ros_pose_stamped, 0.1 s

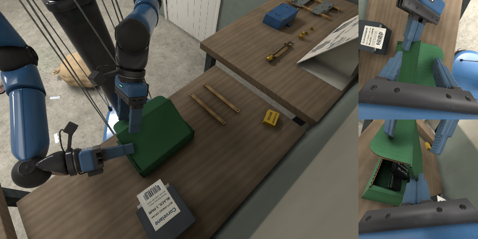R 458 -92 110, 20 93 -31, 59 14 79, 4. L 407 -55 156, 34 -47 -81, -94 -9 -34, 66. Base. Camera 693 -62 586, -42 26 -87, 57 82 -3
right_pose: {position: {x: 0.4576, y: -0.0925, z: 0.1100}, orientation: {x: -0.316, y: -0.747, z: -0.576, w: 0.107}}
right_gripper: {position: 0.0044}
left_pose: {position: {x: 0.4072, y: -0.0549, z: 0.1560}, orientation: {x: 0.675, y: -0.671, z: 0.303, w: 0.050}}
left_gripper: {position: 0.0660}
base: {forward: 0.0000, left: 0.0000, turn_left: 0.000}

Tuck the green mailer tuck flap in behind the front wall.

right_pose: {position: {x: 0.4564, y: -0.0932, z: 0.1096}, orientation: {x: -0.310, y: -0.747, z: -0.580, w: 0.100}}
right_gripper: {position: 0.0002}
left_pose: {position: {x: 0.4196, y: -0.0525, z: 0.1368}, orientation: {x: 0.674, y: -0.673, z: 0.302, w: 0.045}}
left_gripper: {position: 0.0659}
base: {forward: 0.0000, left: 0.0001, turn_left: 0.000}
